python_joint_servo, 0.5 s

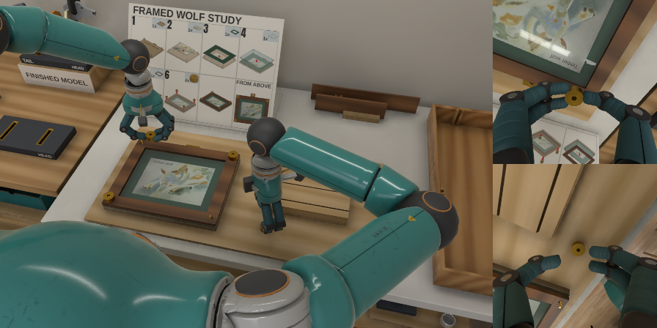R joints 76 58 -57 117 78 -95 -137, 423 -163 847, -1 -1 -100, -87 -49 1, 37, tips 0 -27 129, 12 27 130, -12 26 131. L joints 132 43 -134 80 -47 53 148, 569 158 877, 0 0 -100, -35 94 1, 16, tips 0 18 129, 12 -15 131, -12 -16 131. Torso joints 435. Base. Camera -155 -275 1636, 66 18 -73, 24 -97 -2
right.servo_j([1.334, 1.017, -0.990, 2.047, 1.369, -1.655, -2.387])
right.gripper.move(0.037)
right.move_thumb(0.000, -0.027, 0.129)
right.move_index(0.012, 0.027, 0.130)
right.move_middle(-0.012, 0.026, 0.131)
left.servo_j([2.297, 0.744, -2.331, 1.402, -0.814, 0.928, 2.586])
left.gripper.move(0.016)
left.move_thumb(0.000, 0.018, 0.129)
left.move_index(0.012, -0.015, 0.131)
left.move_middle(-0.012, -0.016, 0.131)
torso.move(0.435)
base.move(0.000, 0.000, 0.000)

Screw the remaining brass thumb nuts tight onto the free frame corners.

right.servo_j([1.334, 1.017, -0.991, 2.050, 1.366, -1.655, -2.387])
right.move_thumb(0.000, -0.027, 0.130)
left.servo_j([2.272, 0.782, -2.380, 1.317, -0.762, 0.948, 2.714])
left.gripper.move(0.001)
left.move_thumb(0.000, 0.011, 0.126)
left.move_index(0.012, -0.008, 0.128)
left.move_middle(-0.012, -0.010, 0.128)
